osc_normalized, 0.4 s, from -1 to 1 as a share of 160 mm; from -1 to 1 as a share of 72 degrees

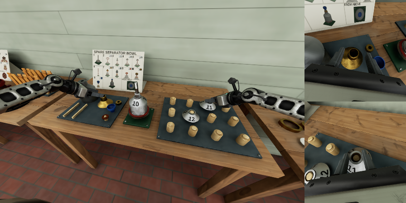R 671 -207 65, 62 45 -64, 59 -81 0, 37. L 544 458 91, 67 -35 -65, -46 -89 1, 60. Camera 124 20 443, 75 18 -63, 23 -97 0

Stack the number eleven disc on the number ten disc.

[-0.086, 0.213, 0.334, 0.000, 0.000, 0.000, 0.50, 0.000, 0.000, 0.000, 0.000, 0.000, 0.000, -0.08]
